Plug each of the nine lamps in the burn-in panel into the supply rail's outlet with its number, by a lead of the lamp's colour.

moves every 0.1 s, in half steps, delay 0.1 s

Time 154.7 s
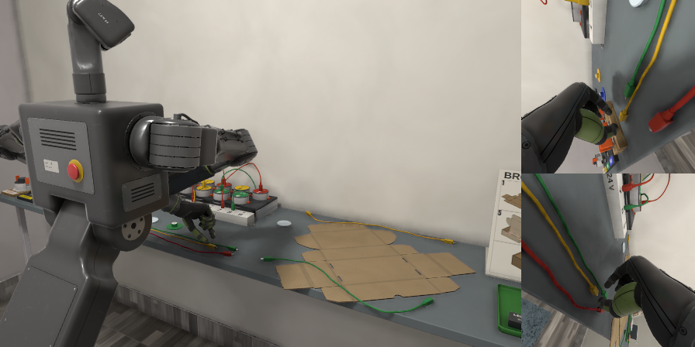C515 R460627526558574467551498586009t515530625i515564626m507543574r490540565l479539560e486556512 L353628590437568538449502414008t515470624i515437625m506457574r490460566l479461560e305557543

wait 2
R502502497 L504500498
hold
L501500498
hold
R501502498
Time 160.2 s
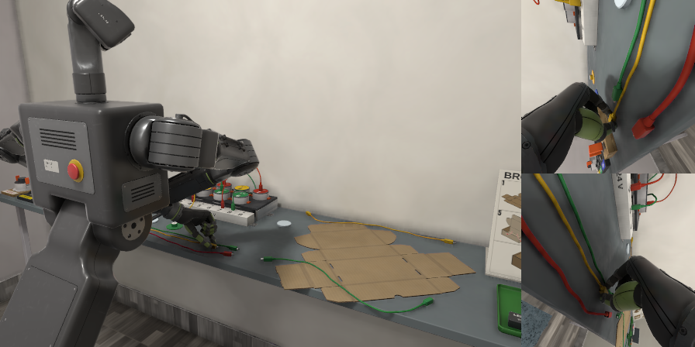C515 R461633527559574468550498587000t515539625i515560626m507543572r490540564l479539558e487562509 L354634591439570538448502414001t514465624i516442625m507456567r490459559l479459554e306560543

Rm500500497r500500497l501501497 Lt501493498i501507498
Rt501514495m500500497 Lt501492497i501508497m500499499r500500499l500500499
Rm500500497r500500497l500500498 Lt501491498i501509497m500499498r500499498l500500498
R499500497t501516494i502482493m500500497r500501497l500500498 L501498498499500497500t501494498i501506498
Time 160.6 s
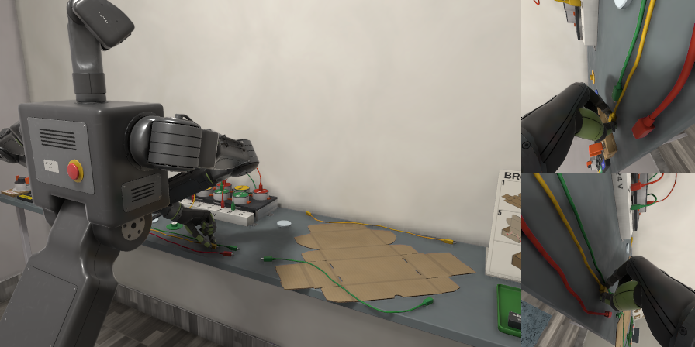C515 R461632527559574468550498587000t515539625i516561627m507544569r490540561l479540555e487562509 L354634590439570538448502414001t515464624i516442625m507456566r490458559l479459554e306560543

R497490498503500507500t502519493i503479492m500500497l500500498 L506478494500500493500t501493498i501507498
R496474502506500513500t502520493i503478492m500500497r500501498l500501498 L517454496497496489500
R504456509512500519500t503521492i504479492r500501498l500501498 L544440502494494480500
R513448517516500524500m500501498 L574438511492492471500m500500499
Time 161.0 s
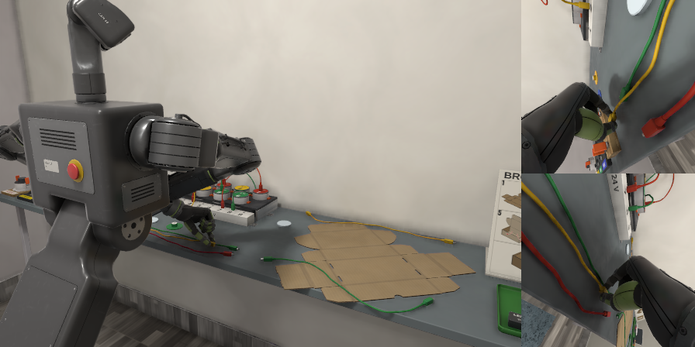C515 R460630527555578469550499587000t514539625i516560626m507544565r490541558l479540553e490560509 L356629590442573537449503414001t515465624i516442625m507455564r490457557l478459552e305557542

R524448527516500527500 L588442517492492471500
R533450535515500526500t503520492m500501499r500501499l500501499 L594450519491492473500
R539454536515500526500e569448461 L595454522491492473500
R540456537516500527500e569450454 L595454522494492472500
